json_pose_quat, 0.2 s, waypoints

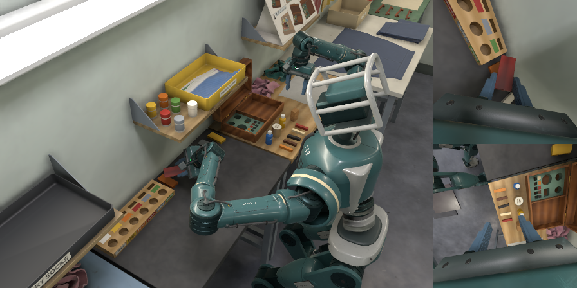R 311 -304 1082, 0 -1 -100, 100 -1 0, 58. L 547 188 915, 71 0 -71, 59 -55 59, 35. Base. Camera -134 1045 1958, 40 -65 -65, -85 -52 0
{"right": {"position": [0.311, -0.304, 1.082], "rotation": [0.003, 0.709, 0.705, -0.001], "gripper": 0.058}, "left": {"position": [0.547, 0.188, 0.915], "rotation": [0.179, 0.814, 0.439, 0.337], "gripper": 0.035}, "base": [0.000, 0.000, 0.000]}

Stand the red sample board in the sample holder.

{"left": {"position": [0.545, 0.200, 0.918], "rotation": [0.205, 0.776, 0.503, 0.320], "gripper": 0.024}}
